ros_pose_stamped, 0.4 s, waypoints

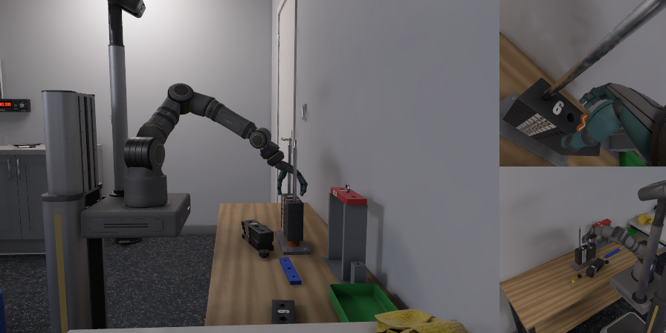R 532 114 183, 0 -3 -100, 99 -11 0, 62, tips 13 2 104, 19 77 106, 5 77 106. Base. Camera 346 -1184 438, 3 99 -13, 100 -3 0
pose: {position: {x: 0.5322, y: 0.1139, z: 0.1834}, orientation: {x: 0.745, y: 0.667, z: -0.012, w: 0.012}}
gripper: {position: 0.0623}
thumb: {thumb_x: 0.0127, thumb_y: 0.0019, thumb_z: 0.1043}
index: {index_x: 0.0195, index_y: 0.0767, index_z: 0.1056}
middle: {middle_x: 0.0050, middle_y: 0.0770, middle_z: 0.1056}
base: {forward: 0.0000, left: 0.0000, turn_left: 0.000}

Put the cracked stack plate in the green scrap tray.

pose: {position: {x: 0.5340, y: 0.1121, z: 0.1579}, orientation: {x: 0.744, y: 0.668, z: -0.009, w: 0.013}}
gripper: {position: 0.0377}
thumb: {thumb_x: 0.0127, thumb_y: 0.0138, thumb_z: 0.1044}
index: {index_x: 0.0202, index_y: 0.0671, index_z: 0.1051}
middle: {middle_x: 0.0050, middle_y: 0.0676, middle_z: 0.1052}
